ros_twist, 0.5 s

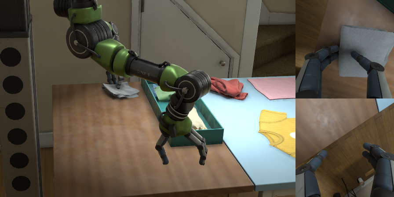R 363 -451 121, 27 1 -96, 88 -42 24, 90, tips 0 -54 146, 12 53 147, -12 52 147. L 272 389 21, 1 -3 -100, 36 -93 3, 30, tips 0 24 146, 12 -23 146, -12 -23 147. Base. Camera 34 -1543 788, 18 90 -39, 98 -18 4

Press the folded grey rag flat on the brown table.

right_twist: {linear: {x: 0.000, y: -0.001, z: 0.000}, angular: {x: 0.00, y: 0.00, z: 0.00}}
right_gripper: {position: 0.090}
right_thumb: {thumb_x: 0.000, thumb_y: 0.000, thumb_z: 0.000}
right_index: {index_x: 0.000, index_y: 0.000, index_z: 0.000}
right_middle: {middle_x: 0.000, middle_y: 0.000, middle_z: 0.000}
left_twist: {linear: {x: 0.000, y: 0.000, z: -0.005}, angular: {x: 0.01, y: 0.01, z: 0.00}}
left_gripper: {position: 0.023}
left_thumb: {thumb_x: 0.000, thumb_y: -0.012, thumb_z: -0.001}
left_index: {index_x: 0.000, index_y: 0.008, index_z: 0.000}
left_middle: {middle_x: 0.000, middle_y: 0.012, middle_z: 0.000}
cmd_vel: {linear: {x: 0.000, y: 0.000}, angular: {z: 0.000}}
